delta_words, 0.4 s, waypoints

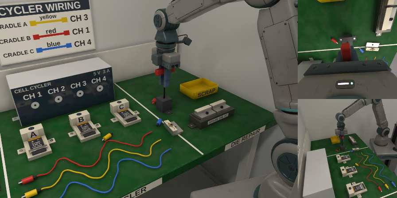R 51 374 819, -2 100 0, 53 1 -85, 17. Camera 489, -1 47 88, 100 2 0

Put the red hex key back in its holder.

R down 31 tipaway 0 close 17
